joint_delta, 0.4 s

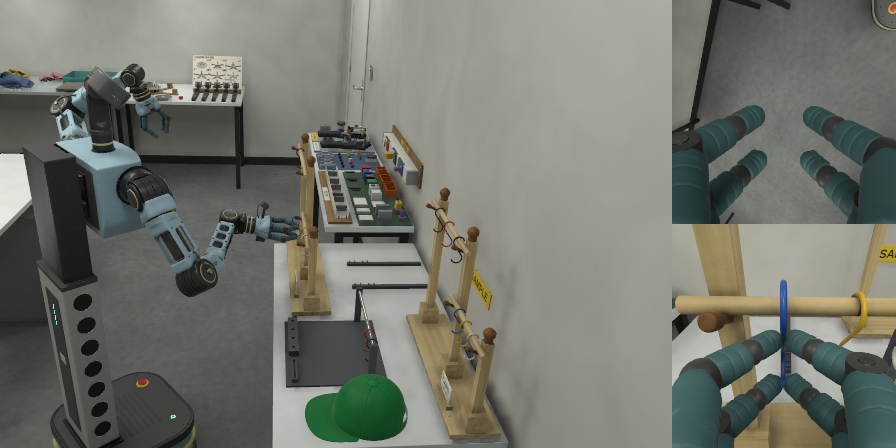R joints 7 36 -30 120 137 81 -15, 533 -328 218, 79 -59 -17, -60 -80 1, 0, tips 19 -8 131, 19 8 131, -19 7 131, -19 -9 131. L joints 145 75 -100 124 113 -101 39, 373 270 453, 34 -8 -94, -92 21 -34, 25, tips 18 21 131, 19 -21 131, -19 -21 131, -19 20 131. Torso joints 703. Base. Camera -606 -1681 1060, 64 65 -42, 73 -69 5

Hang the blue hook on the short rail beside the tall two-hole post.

R515499507448511463513501t500502500i499495498m499495498r500506498 L500500500500500500500501t500500500i500500500m500500500r500500500 B500500500
